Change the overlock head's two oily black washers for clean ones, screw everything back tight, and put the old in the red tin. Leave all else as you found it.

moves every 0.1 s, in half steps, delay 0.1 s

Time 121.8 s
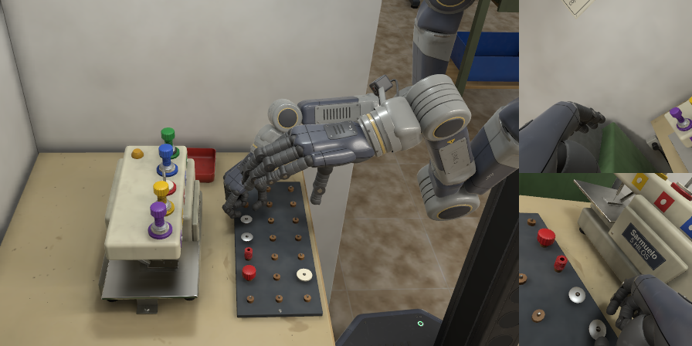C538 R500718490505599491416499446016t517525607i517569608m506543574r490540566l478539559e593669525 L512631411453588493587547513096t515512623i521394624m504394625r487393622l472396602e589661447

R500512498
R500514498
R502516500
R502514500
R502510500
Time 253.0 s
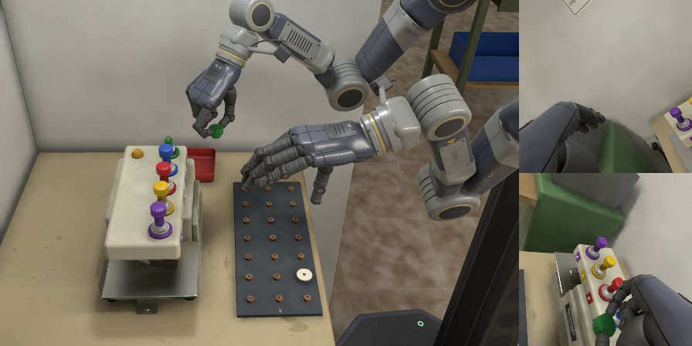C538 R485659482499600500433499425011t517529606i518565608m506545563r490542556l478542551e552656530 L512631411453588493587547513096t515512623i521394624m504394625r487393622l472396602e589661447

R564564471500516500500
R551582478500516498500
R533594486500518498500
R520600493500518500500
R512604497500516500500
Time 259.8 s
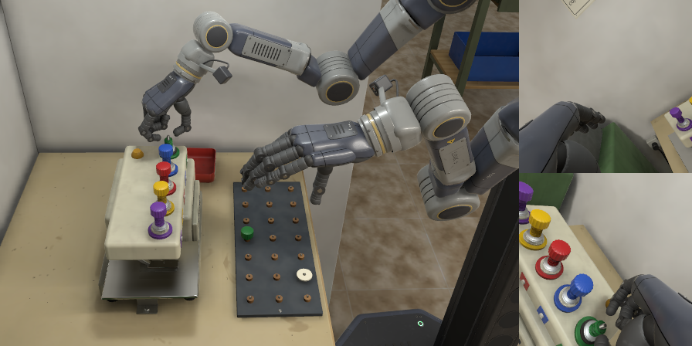C538 R458671494500600500413500452014t518526606i517568608m506544574r490541566l479539559e547652529 L512631411453588493587547513096t515512623i521394624m504394625r487393622l472396602e589661447

R504512498
R502512500
R502510500
R502506500
hold
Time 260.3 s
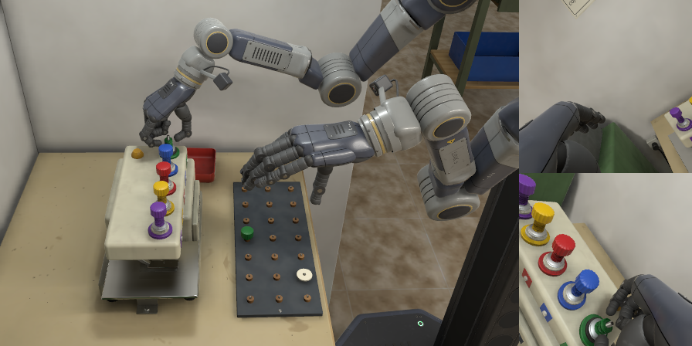C538 R458674494500600500413500452014t518526606i517568608m506544574r490541566l479539559e548653529 L512631411453588493587547513096t515512623i521394624m504394625r487393622l472396602e589661447

hold
Rt500504500i500496500
Rt500505500i500495500
Ri501495500
Ri501495500
Ri501495500
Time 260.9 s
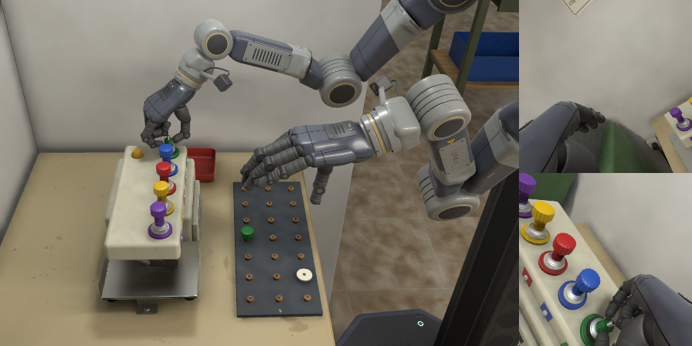C538 R458675494500600500413500452008t518530607i518564608m506544574r490541566l479539559e548653529 L512631411453588493587547513096t515512623i521394624m504394625r487393622l472396602e589661447

Rt500501500i500495500
Rt500502500i500495500
Rt500500499i500499499
Rt501503498i501497498m500500498r500500499l500500499
Rt501505497i501495496m500500497r500500497l500500497
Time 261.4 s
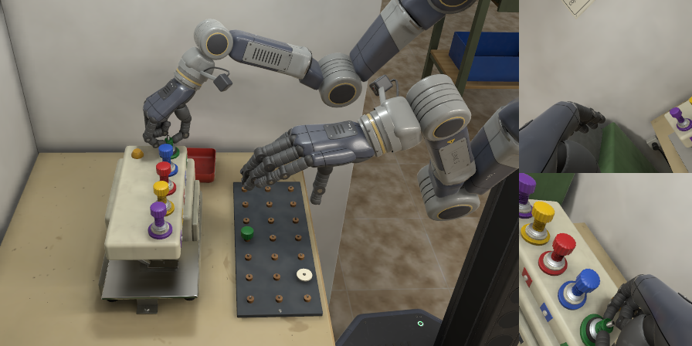C538 R458675494500600500413500452005t517531607i518559609m506544574r490541566l479539559e548653529 L512631411453588493587547513096t515512623i521394624m504394625r487393622l472396602e589661447

Rm500500497
Rt500506498i501493497m500500497r500500497
Rm500500497r500500497l501500498
Rm500500497l501501498
Rm500500497r500500497l501501498
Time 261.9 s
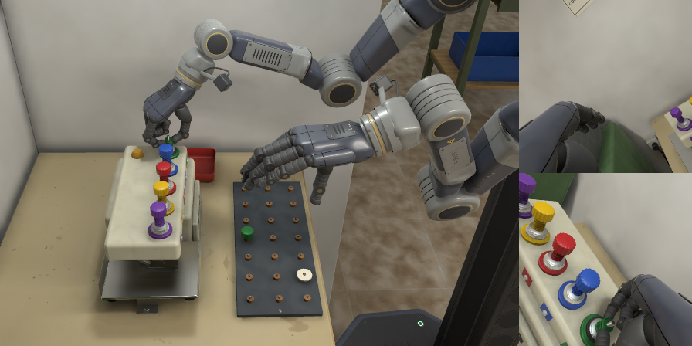C538 R458675494500600500413500452003t518533606i518559608m506544569r491540561l479540556e548653529 L512631411453588493587547513096t515512623i521394624m504394625r487393622l472396602e589661447

Rm500500497r499500497l500500498
R502490500
R504480500m500500497r500501497l500500498
R504470500
R502466500
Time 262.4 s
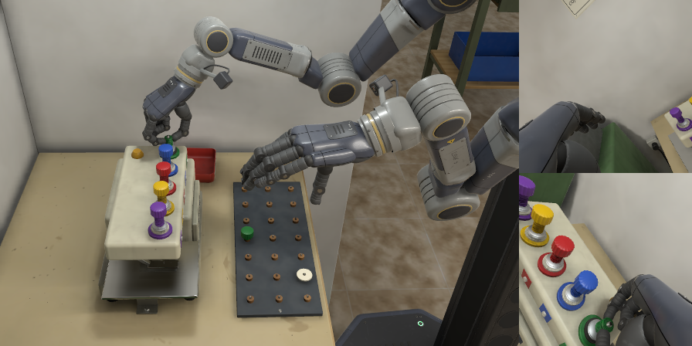C538 R458673494500600500413500452003t518533606i518559608m506544565r490540558l479540553e547652529 L512631411453588493587547513096t515512623i521394624m504394625r487393622l472396602e589661447

R502466500m500501498r499501499l500501499
R504466498
R506466498
R512466499r500502499l500501499
R530470498
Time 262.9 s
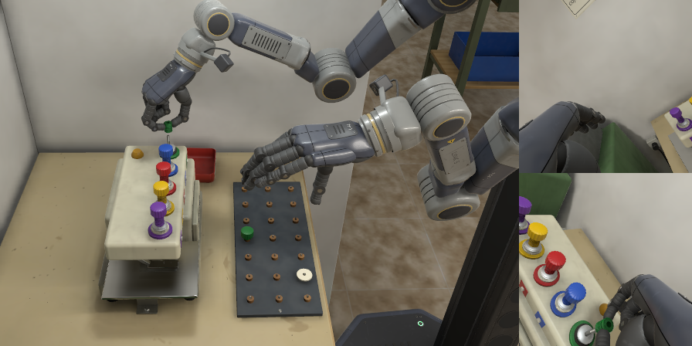C538 R459663494500600500413500452004t518533606i518559608m506545563r490542556l478541551e544650529 L512631411453588493587547513096t515512623i521394624m504394625r487393622l472396602e589661447

R550476494
R570486493
R586494492
R596502491502500500500
R598510491
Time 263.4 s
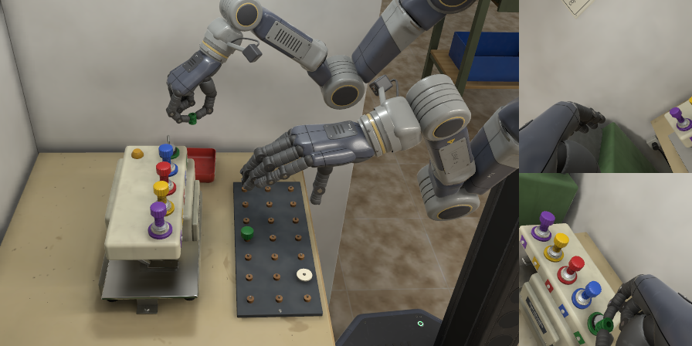C538 R476658492499600500413500452004t518533606i518559608m506545563r490543556l478542551e555658529 L512631411453588493587547513096t515512623i521394624m504394625r487393622l472396602e589661447

R587528490
R574550493
R558572494
R544586495
R530596496500500500500
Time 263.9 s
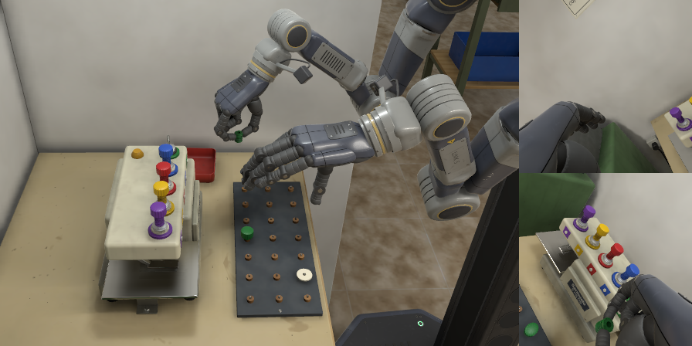C538 R496672490500600501413500452004t518533606i518559608m506545562r490543556l478542551e578667527 L512631411453588493587547513096t515512623i521394624m504394625r487393622l472396602e589661447

R518600499
R508600499
R504600500
R502594500
R502586500
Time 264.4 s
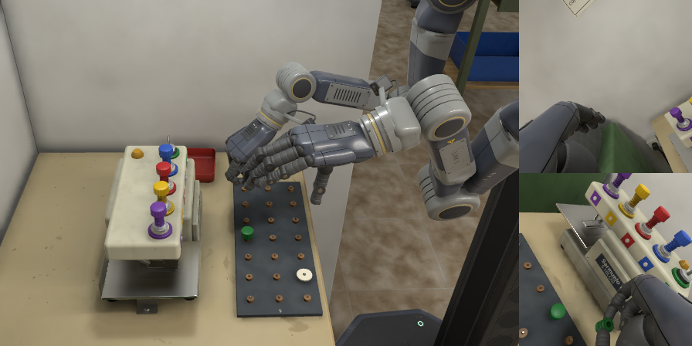C538 R500700490500600501413500452004t518533606i518559608m506545562r490543556l478542551e593669525 L512631411453588493587547513096t515512623i521394624m504394625r487393622l472396602e589661447

R502570500
R502554500
R502538500
R502524500
R502512500
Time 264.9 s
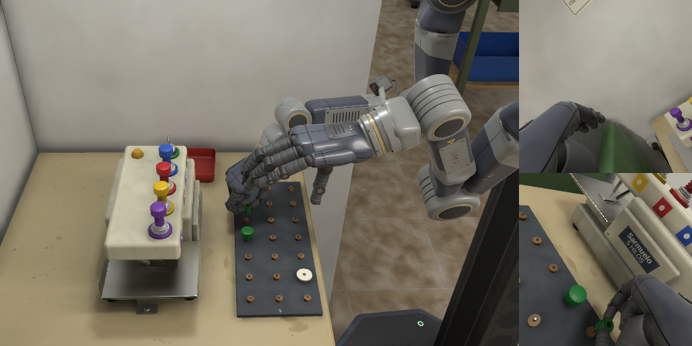C538 R500716490500600501412500452004t518533606i518559608m506545562r490543556l478542551e596669525 L512631411453588493587547513096t515512623i521394624m504394625r487393622l472396602e589661447

hold
hold
hold
R500502502
R500506502
R500506500498500500500
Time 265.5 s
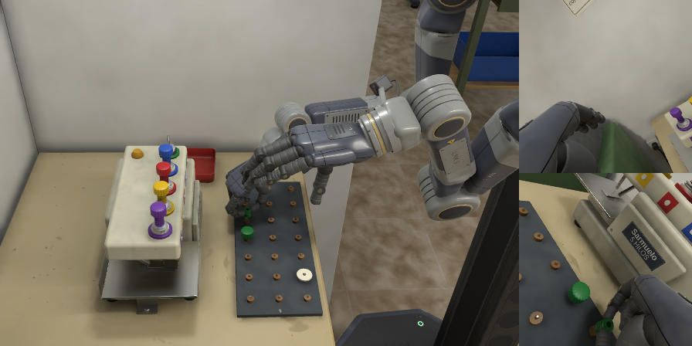C538 R500718490500600501412500452004t518533606i518559608m506545562r490543556l478542551e596669525 L512631411453588493587547513096t515512623i521394624m504394625r487393622l472396602e589661447

R500506500
R500506500
R502504500t499505498i502492496
R502502500
R502504500t499504498i501494497
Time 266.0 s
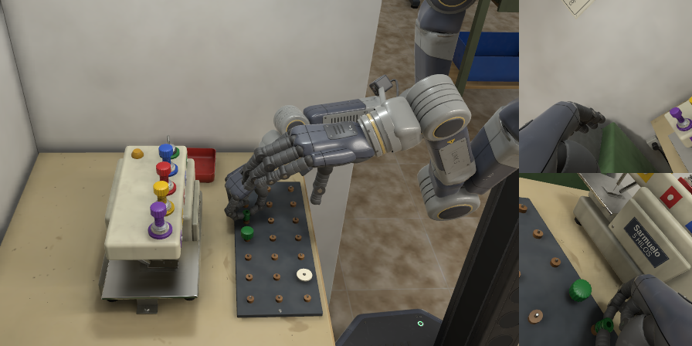C538 R499720490500600500412500452004t518533606i518559608m506545562r490543556l478542551e596669525 L512631411453588493587547513096t515512623i521394624m504394625r487393622l472396602e589661447

Rt501501499i500498499
Rt501499500i499501500
Rt501497500i499502500
Rt500496502i499503500
Rt500495501i500504499
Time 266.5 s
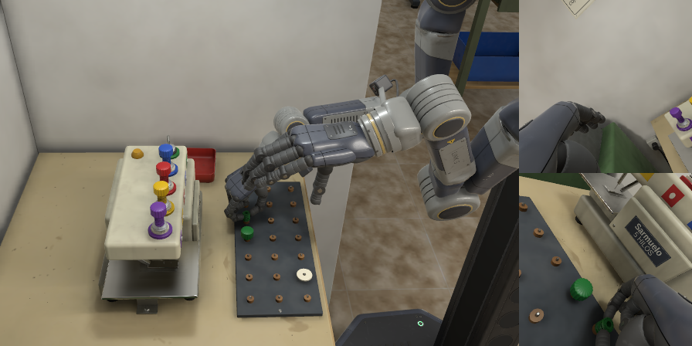C538 R499720490500600500412500452006t518532607i518561609m506545562r490543556l478542551e596669525 L512631411453588493587547513096t515512623i521394624m504394625r487393622l472396602e589661447

Rt499494500i499507499m500499505r500498504l500498504
Rt499497499m500499506r500499503l500499503
Rm500501507r500498507l501498506
Ri500501500m500500506r500499504l500499503
Rm500500505l500500503
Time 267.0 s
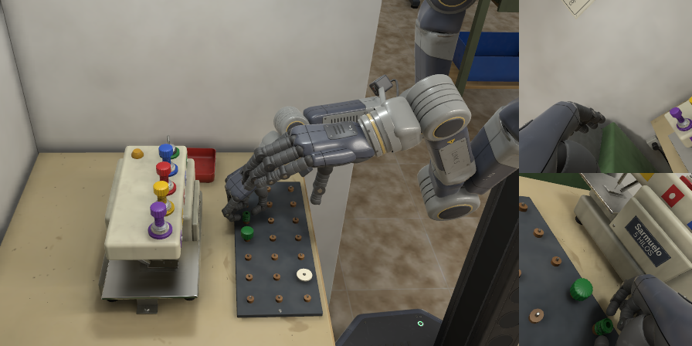C538 R499720490500600500412500452015t517526607i517568608m506544569r490541561l478540555e596669525 L512631411453588493587547513096t515512623i521394624m504394625r487393622l472396602e589661447

Rm500499504r500500502l500500502
Rr500500502
Rr500500502
Rr500500502l501500501
R502498500t500499500i500501500
R502488500
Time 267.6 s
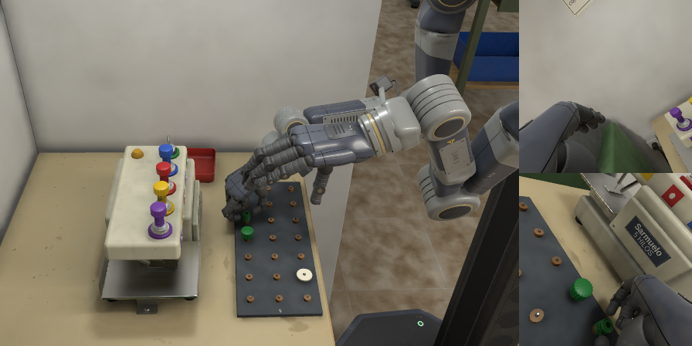C538 R499720490500600500412500452015t517526607i517568608m506543574r490541565l479540559e596669525 L512631411453588493587547513096t515512623i521394624m504394625r487393622l472396602e589661447

R502478500r500499501l500499501
R502462500t500499500i500501500
R502446500
R502428500500498500500
R502414500498498498500
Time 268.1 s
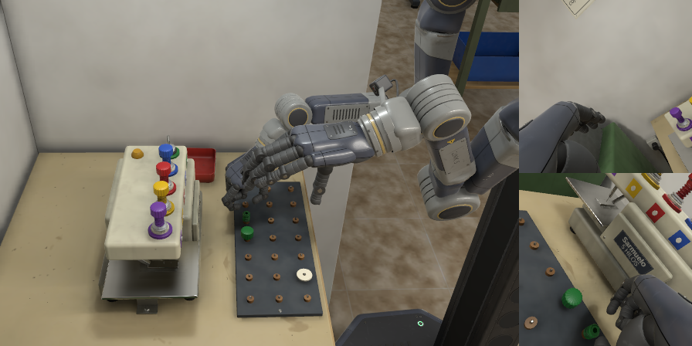C538 R499710490500600500413500451017t517524607i517570608m506544574r490540566l478539560e595669525 L512631411453588493587547513096t515512623i521394624m504394625r487393622l472396602e589661447

R500404500498498498500
R500398500498498498500
R496396500496496496500e441494514
R488398501e425488517
R476402504498498496500
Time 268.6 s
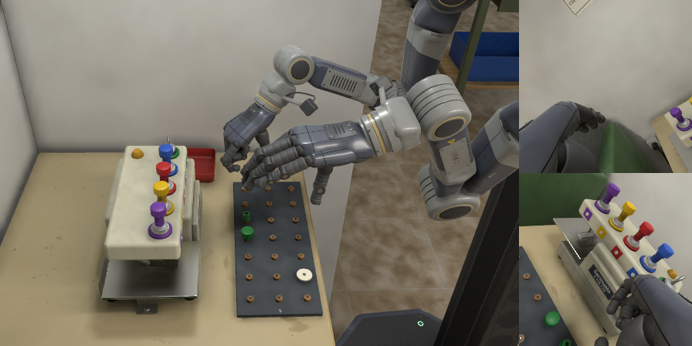C538 R498680490501600497414500449017t517524607i517570608m506544574r490540566l478539560e581668528 L512631411453588493587547513096t515512623i521394624m504394625r487393622l472396602e589661447

R466406502496496496500
R448422506
R432442507498498498500
R418464508496498498500
R408484509496498498500
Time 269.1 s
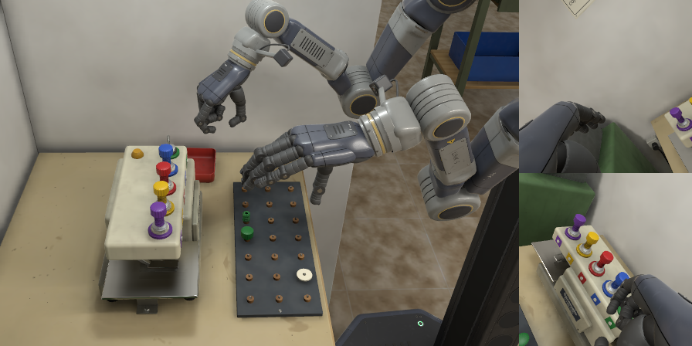C538 R481661492504600494415500447017t517524607i517570608m506544574r490540566l478539560e556658531 L512631411453588493587547513096t515512623i521394624m504394625r487393622l472396602e589661447

R409498511498498498500
R413506510498498500500
R428516507
R448526506498500502500
R474536502
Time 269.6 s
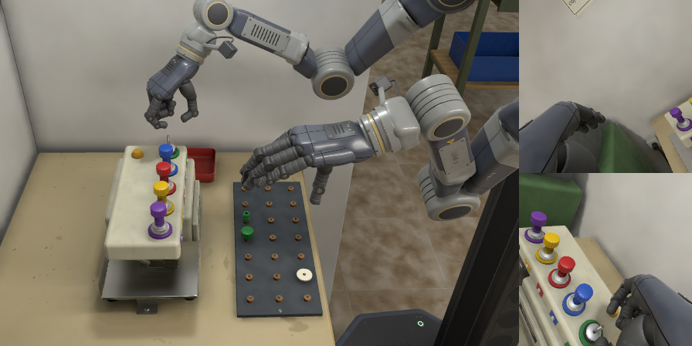C538 R461663494506599492416501446017t517524607i517570608m506544574r490540566l478539560e544649531 L512631411453588493587547513096t515512623i521394624m504394625r487393622l472396602e589661447

R492542501
R500536500
R502526500
R502512500
hold
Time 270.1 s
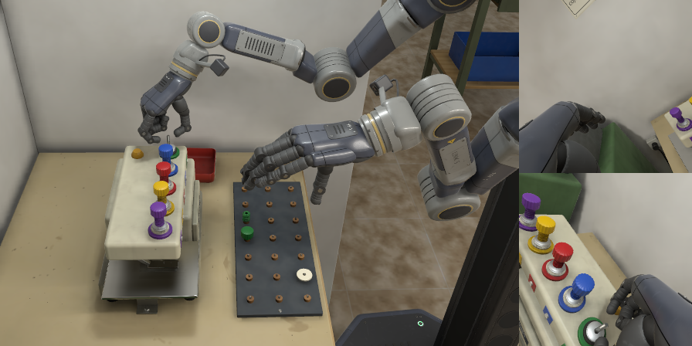C538 R458672494506599492416500446017t517524607i517570608m506544574r490540566l478539560e545650531 L512631411453588493587547513096t515512623i521394624m504394625r487393622l472396602e589661447

hold
R504506500
R504514500
R504518500498498500500
R502516498
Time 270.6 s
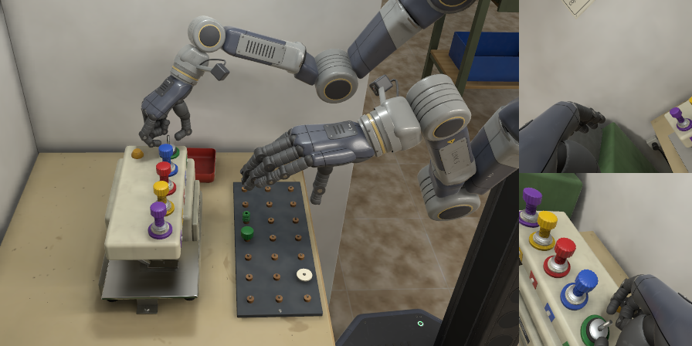C538 R458674494505600492416500445017t517524607i517570608m506544574r490540566l478539560e546651531 L512631411453588493587547513096t515512623i521394624m504394625r487393622l472396602e589661447

R502514500500500500500
R502510500
hold
R502500500
Rt500504500i500496500
Rt500505500i500495500
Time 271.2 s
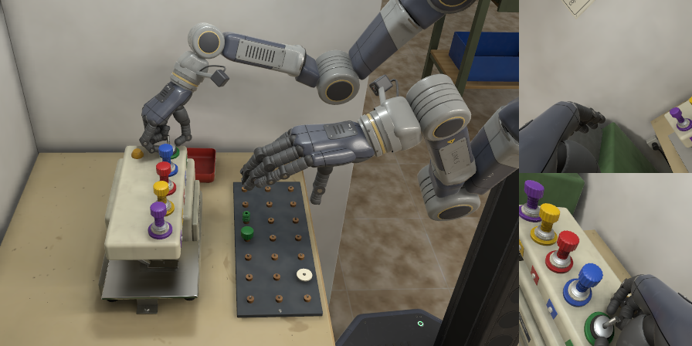C538 R458678494506599491416500445016t517525607i517569608m506544574r490540566l478539560e547652530 L512631411453588493587547513096t515512623i521394624m504394625r487393622l472396602e589661447

Rt501505500
Ri501495500
Ri501495500
Rt499497499i500499499
Rt499501498i500498498m500500499r500500499l500501499
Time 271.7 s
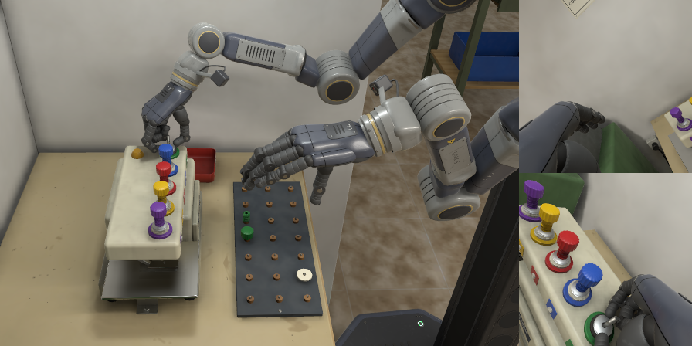C538 R458677494506599491416500445010t517528607i518563608m506544574r490540566l478539560e547652530 L512631411453588493587547513096t515512623i521394624m504394625r487393622l472396602e589661447

Rt500502498i500498498m500500497r500500497l501500497
hold
Rt501504499i501495499m500500497r500500497l501500497
Rm500500497r500500497l501500497
Rt500505498i501493498m500500497r500500497
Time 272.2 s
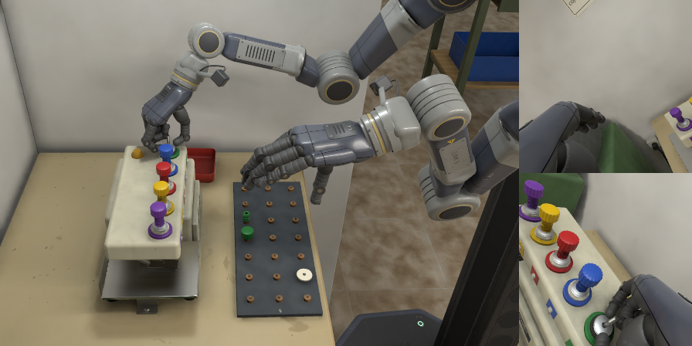C538 R458677494505599491416500445009t518529606i518564608m507544570r490540562l479539556e547652530 L512631411453588493587547513096t515512623i521394624m504394625r487393622l472396602e589661447

Rm500500497r500500497l500501498
hold
R502492498m500500497r500501497l500501498
R502480498
R502470498
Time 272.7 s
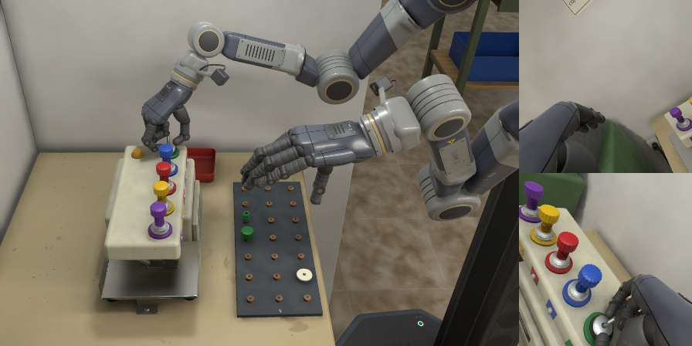C538 R458676494506599491416500445009t517529607i518563608m507544566r491540559l479540553e547652530 L512631411453588493587547513096t515512623i521394624m504394625r487393622l472396602e589661447

R504464500i501493497m500501498r499501498l500501499
R504464500
R502464500
R504464500
R508464499m500500499r500502499l500501499
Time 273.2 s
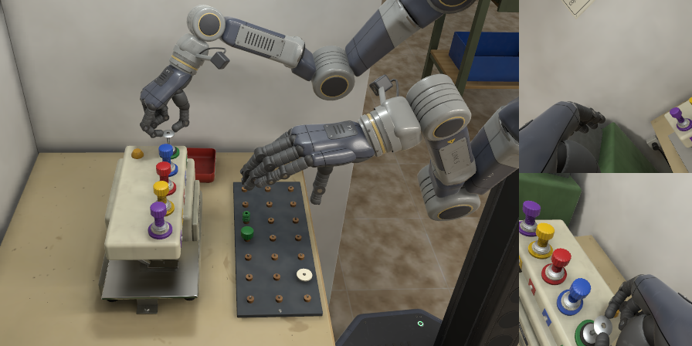C538 R458667494506599491416500445010t517529607i518563608m507545564r490541557l478541552e544649531 L512631411453588493587547513096t515512623i521394624m504394625r487393622l472396602e589661447

R522468504
R543474509
R565484515
R582490520e545534517
R592498522
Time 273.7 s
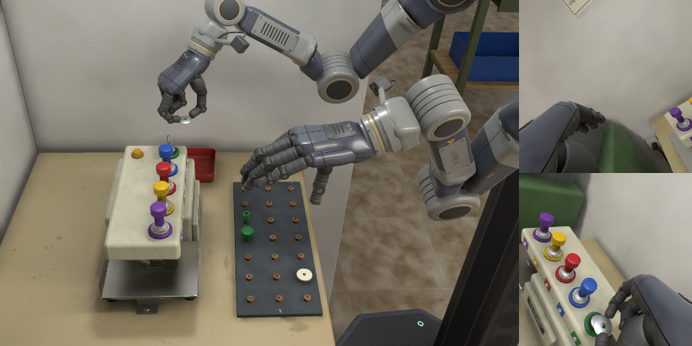C538 R472660497505599491416499445010t517529607i518563608m507545563r490543556l478542551e551654533 L512631411453588493587547513096t515512623i521394624m504394625r487393622l472396602e589661447

R596508521
R590526520
R579544516
R563566514
R547586511
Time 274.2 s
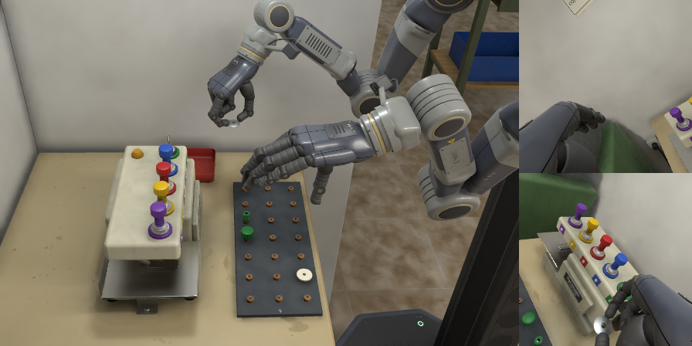C538 R493668502505599491416499445010t517529607i518563608m507545563r490543556l478542551e568664533 L512631411453588493587547513096t515512623i521394624m504394625r487393622l472396602e589661447

R530596506
R518600503
R510602501
R506602500500502500500
R502596500
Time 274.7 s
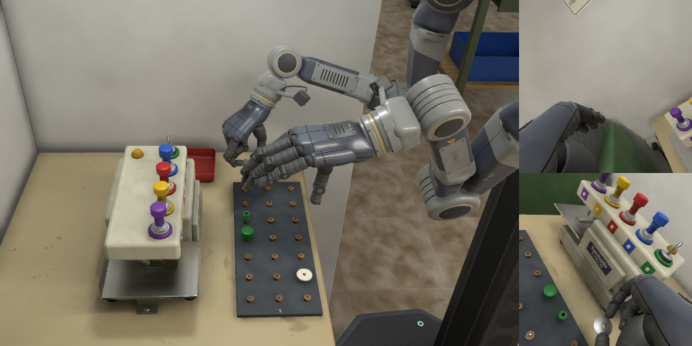C538 R499698504506599491416500445010t517529607i518563608m507545563r490543556l478542551e590669527 L512631411453588493587547513096t515512623i521394624m504394625r487393622l472396602e589661447

R502588500
R502574500
R502558500
R502540500
R502524500
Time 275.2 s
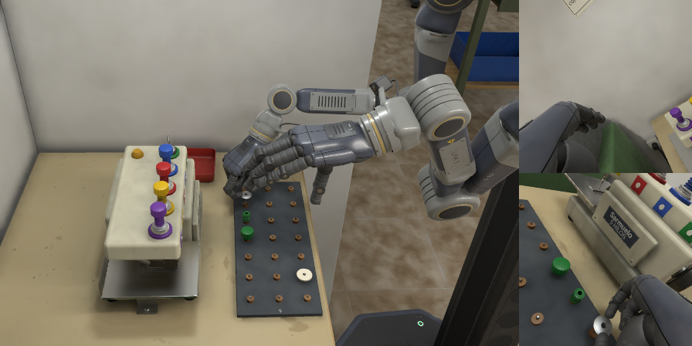C538 R499717504506599491416500446010t517529607i518563608m507545563r490543556l478542551e593669525 L512631411453588493587547513096t515512623i521394624m504394625r487393622l472396602e589661447

R502512500
hold
hold
hold
R500502500502500500500
R500506502
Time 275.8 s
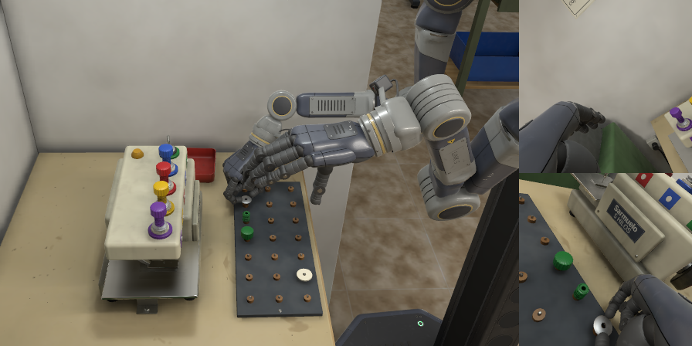C538 R499720504506599492416500446010t517529607i518563608m507545563r490543556l478542551e593669525 L512631411453588493587547513096t515512623i521394624m504394625r487393622l472396602e589661447

R500508502
R502508502
R502506500
R502504500t499504498i501494497
Rt500501499i501498499
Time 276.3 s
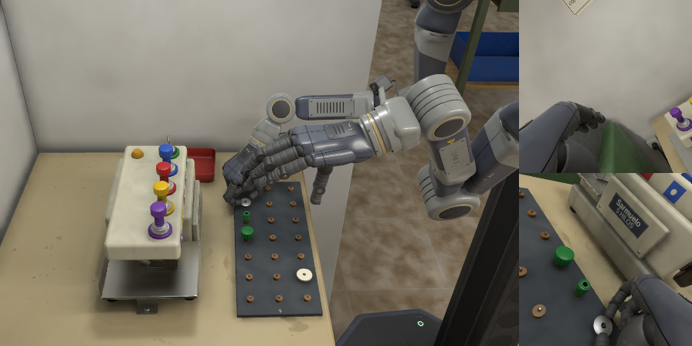C538 R499722504506599492416500446010t517529607i518563608m507545563r490543556l478542551e593669525 L512631411453588493587547513096t515512623i521394624m504394625r487393622l472396602e589661447

R502500500t500499500i500501500
Rt500497500i500502500
Rt500496501i499504500
Rt500496500i499506500m500499503r500498502l500499502
Rm500499507r500499504l500499503
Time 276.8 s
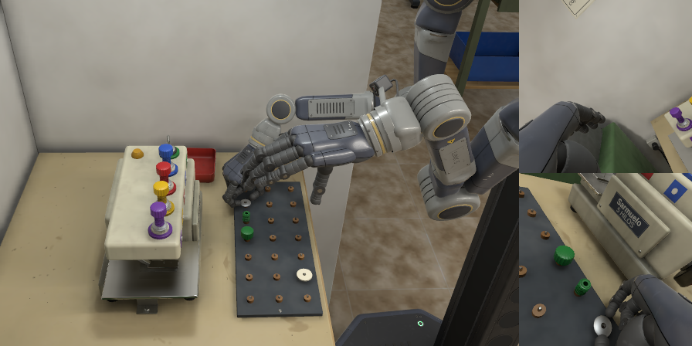C538 R499722504506599492416500446015t517525607i517567608m507544563r490543556l478542551e593669525 L512631411453588493587547513096t515512623i521394624m504394625r487393622l472396602e589661447

Rm500499509r500497505l501498506
Rr500499506l500499503
Rm500500505l501497504
Rr500500504l501499503
Ri500499500l501499503
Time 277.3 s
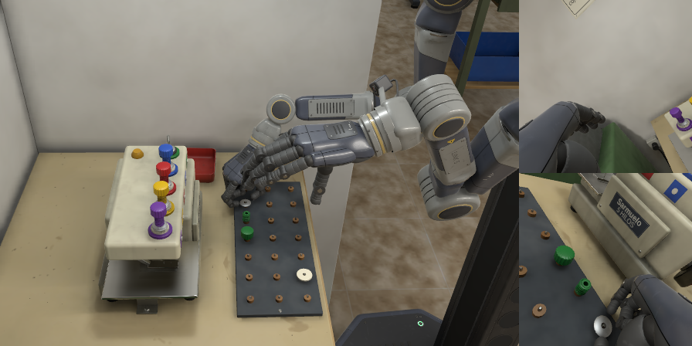C538 R499722504506599492416500446017t517524607i517570608m507543573r490540564l479539557e593669525 L512631411453588493587547513096t515512623i521394624m504394625r487393622l472396602e589661447

Rr500500502
R502496500l500500501
R502490500r500500501
R502480500
R502466500
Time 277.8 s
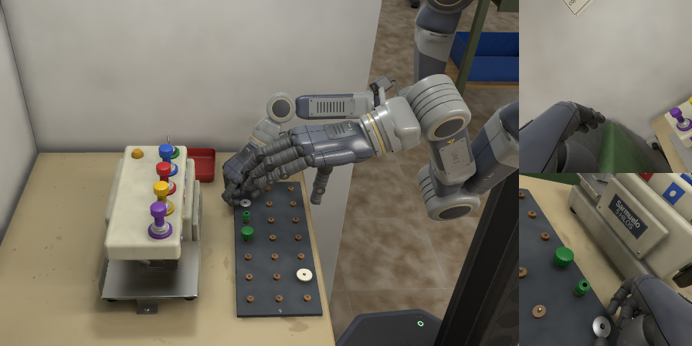C538 R499720504506599492416500446017t517524607i517569608m507543574r490540566l479539559e593669525 L512631411453588493587547513096t515512623i521394624m504394625r487393622l472396602e589661447

R500452500
R500438498
R502428498
R502416500
R502406500
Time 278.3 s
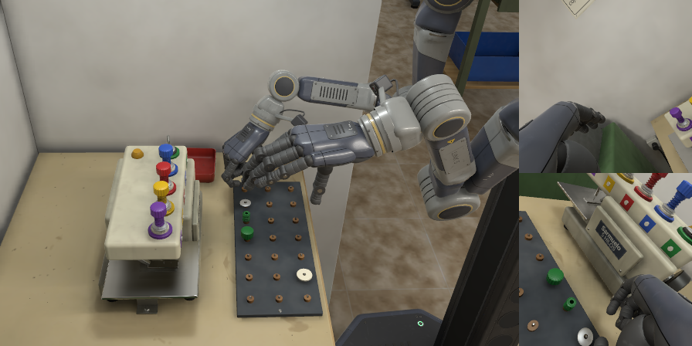C538 R499702504506600492416500446017t517524607i517569608m507543574r490540566l479539559e591669526 L512631411453588493587547513096t515512623i521394624m504394625r487393622l472396602e589661447

R500400500
R496400498
R490402497
R481404493
R467412490e416476528
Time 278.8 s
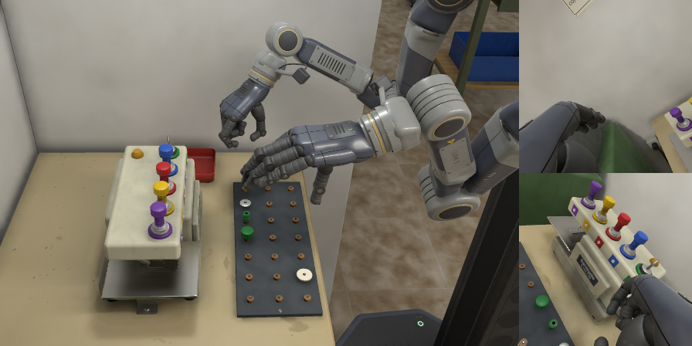C538 R497677504505600492416500446017t517524607i517569608m507543574r490540566l479539559e581668529 L512631411453588493587547513096t515512623i521394624m504394625r487393622l472396602e589661447

R453422487
R439442484
R426460481
R416480478
R410494476
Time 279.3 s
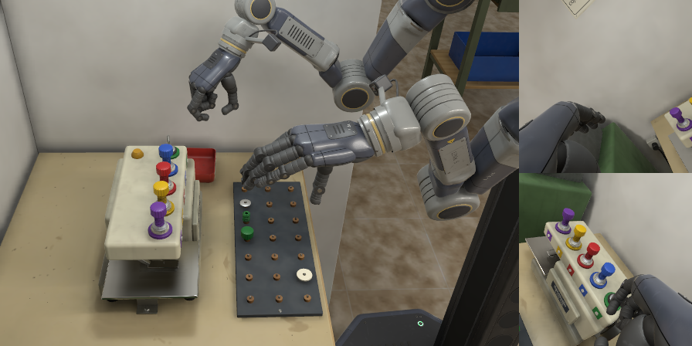C538 R477661499506599492416501446017t517524607i517569608m507543574r490540566l479539559e553656534 L512631411453588493587547513096t515512623i521394624m504394625r487393622l472396602e589661447

R416504478
R426512481
R447520486
R465528490
R484538495
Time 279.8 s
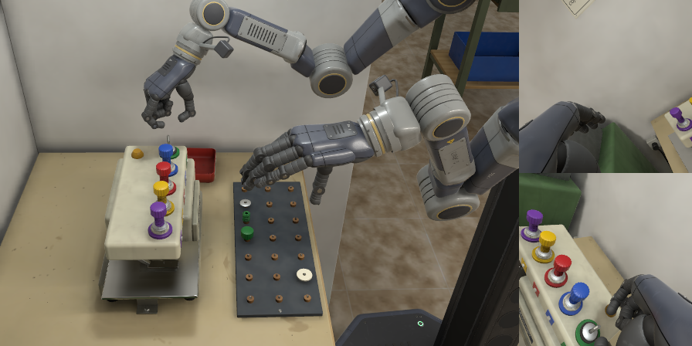C538 R459665494507599492416501446017t517524607i517569608m507543574r490540566l479539559e543648531 L512631411453588493587547513096t515512623i521394624m504394625r487393622l472396602e589661447

R496540498
R502534500
R504524500
R502512500
hold
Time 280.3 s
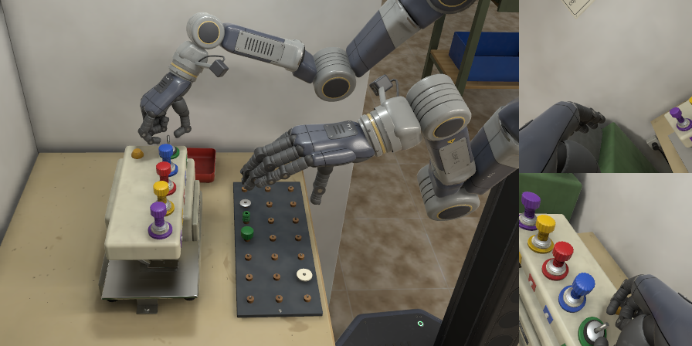C538 R458673494506599492416500446017t517524607i517569608m507543574r490540566l479539559e545650531 L512631411453588493587547513096t515512623i521394624m504394625r487393622l472396602e589661447

hold
hold
R504506500498498502500
R506514498
R504518500
R502518500
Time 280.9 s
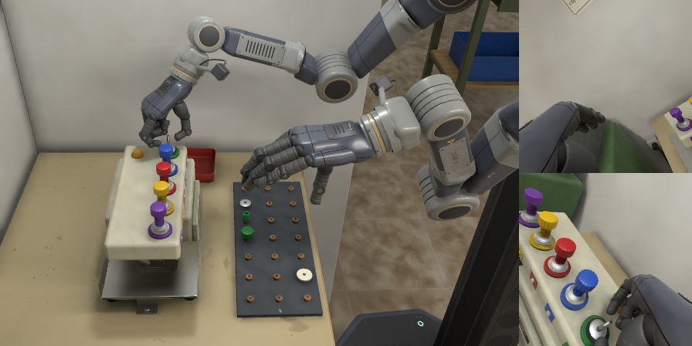C538 R458675494505599491416499445017t517524607i517569608m507543574r490540566l479539559e546651531 L512631411453588493587547513096t515512623i521394624m504394625r487393622l472396602e589661447

R502514500
R502508498
R504504498
R504502500
hold
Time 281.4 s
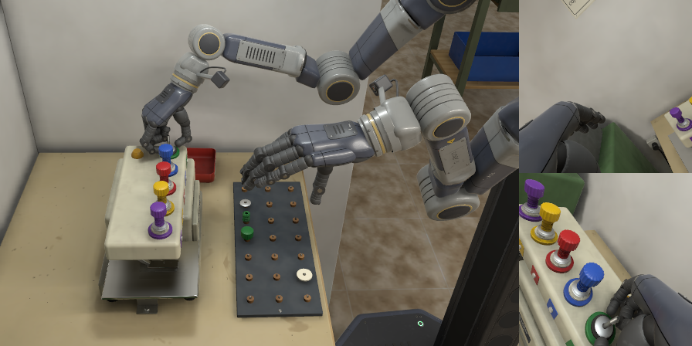C538 R458678494505599491416499445017t517524607i517569608m507543574r490540566l479539559e547652531 L512631411453588493587547513096t515512623i521394624m504394625r487393622l472396602e589661447

hold
Rt500504500i500495500
Rt501505500i501495500
Rt500505500i501494500
Rt500499499i501498499
Rt500502498i501496497m500500499r500500499
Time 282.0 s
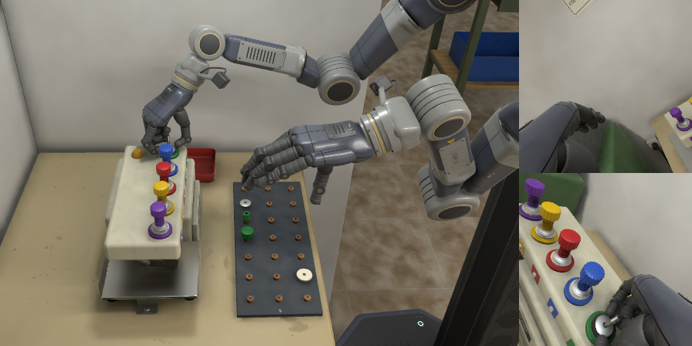C538 R458678494505599491416499445013t517526607i517566609m507543574r490540566l479539559e548652531 L512631411453588493587547513096t515512623i521394624m504394625r487393622l472396602e589661447

Rt500505497i501494496m500500497r500500497l501501498
Rt501507498i501494497
Rt500506498m500500497r500500497l501500497
Rm500500497r500500497l500500498
Rm500500497l500500498
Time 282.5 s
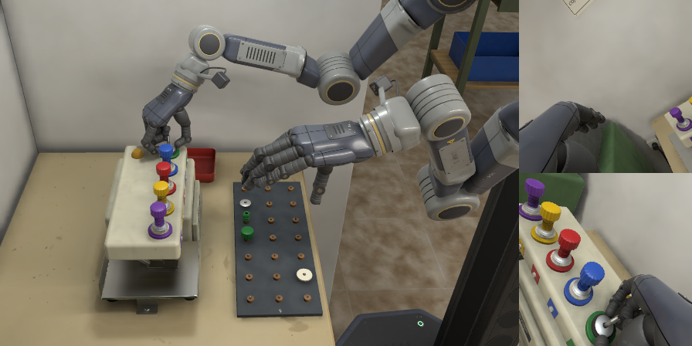C538 R458678494505599491416499445013t517526607i518566608m507543571r490540563l479539557e548652531 L512631411453588493587547513096t515512623i521394624m504394625r487393622l472396602e589661447

Rm500500497r500500497l500500498
Rt500504498i500495498
Rt500501499i500498499m500500501r500500501l501500500
R502498500502502498500t500499500i500501500l500500501
R500496500t499497500i500502500
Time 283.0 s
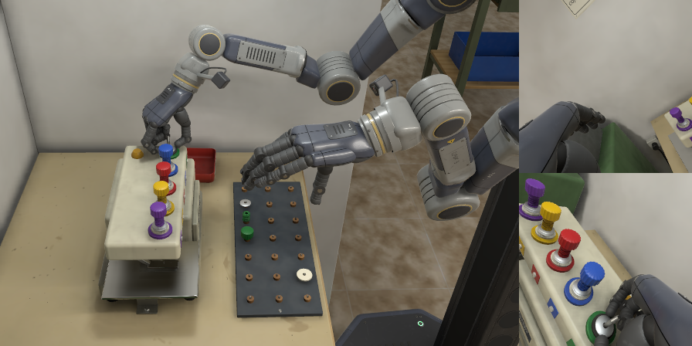C538 R458678494506599491416500446013t517526607i518566608m507543568r490540561l479539555e547652531 L512631411453588493587547513096t515512623i521394624m504394625r487393622l472396602e589661447

Ri500503500l500500501
R502498498t500499500m500500502r500500501l500500502
Rt501505500i500495500m500500505r500500504l500500504
Ri500495500r500500504
Ri500495500
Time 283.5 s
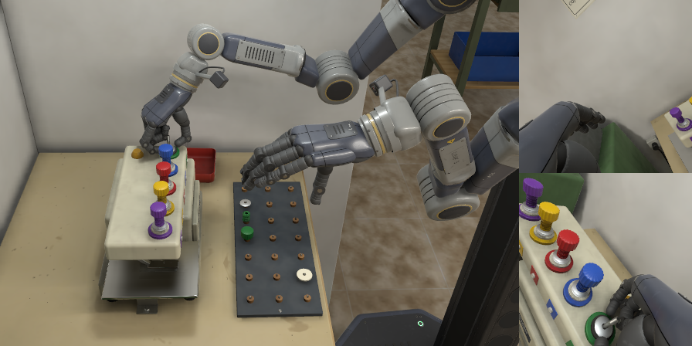C538 R458678494506599492416501446012t517527607i517565608m507543573r490540565l478539559e547652531 L512631411453588493587547513096t515512623i521394624m504394625r487393622l472396602e589661447

Rt500503500i501495500
Ri501495500
Rt499498499i500499499
Rt500501498i500498498m500500499r500500499l501500499
Rt501504497i501496497m500500497r500500497l501500497
